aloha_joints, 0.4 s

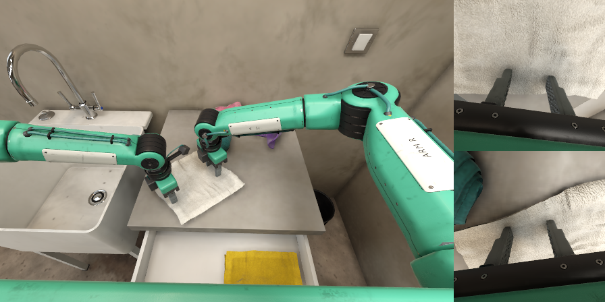R joints 88 8 -107 88 -92 73 -48, 553 59 887, 0 -1 -100, -79 -62 0, 50. L joints 90 48 -112 124 77 -72 26, 446 196 888, -1 0 -100, -79 -61 0, 50. Torso joints 670. Base. Camera 134 3 1458, 66 1 -75, 2 -100 0
[1.567, 0.831, -1.962, 2.160, 1.342, -1.249, 0.452, 0.46, 1.535, 0.136, -1.870, 1.528, -1.601, 1.269, -0.834, 0.45, 0.670, 0.000, 0.000, 0.000]

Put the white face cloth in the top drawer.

[1.558, 0.828, -1.965, 2.154, 1.334, -1.244, 0.453, 0.46, 1.529, 0.135, -1.873, 1.522, -1.605, 1.264, -0.836, 0.45, 0.669, 0.000, 0.000, 0.000]
